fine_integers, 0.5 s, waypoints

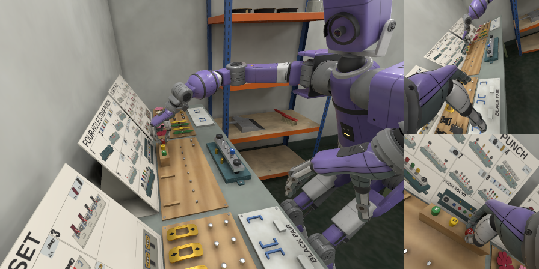R 708 -263 57, 0 0 -100, 100 2 0, 13, tips 15 31 125, 24 58 126, 6 59 126, -10 40 66. L 411 315 186, 0 -1 -100, -59 81 -1, 96, tips 15 12 123, 21 -106 124, 4 -106 125, -13 -107 122. Base. Camera 696 554 478, -18 -88 -45, -98 21 -3
70801,-26349,5736,-22042,-22383,37,1296,1478,3059,12463,2386,5789,12562,623,5921,12581,-1027,3989,6592,41129,31485,18573,-9736,29854,-114,9600,1501,1201,12308,2111,-10568,12423,400,-10623,12529,-1255,-10690,12154,0,0,0

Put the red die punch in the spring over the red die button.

70773,-26354,7636,-22041,-22377,47,0,1611,4390,12129,2264,5356,12330,623,5521,12381,-1027,3994,6054,41129,31479,18565,-9737,29856,-111,9600,1500,1200,12308,2112,-10567,12423,400,-10621,12530,-1256,-10690,12154,-22,-5,-4
